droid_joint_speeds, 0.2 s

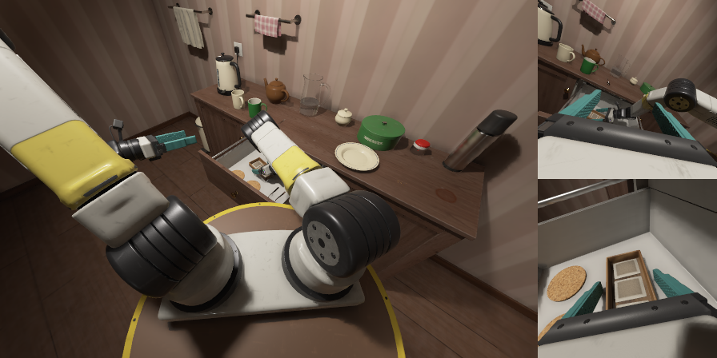R joints -23 94 -37 83 149 57 36, 758 -19 599, 65 45 -61, 57 -82 0, 107. L joints 45 33 -3 124 74 82 35, 510 246 1010, 56 -82 -14, -76 -57 31, 110. Camera -57 -4 1400, 66 -5 -75, -7 -100 0

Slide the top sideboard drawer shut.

[0.00, -0.02, 0.00, 0.03, -0.01, 0.01, 0.00, 0.03, -0.01, 0.02, 0.00, -0.01, 0.00, -0.04, -0.03, 0.36]
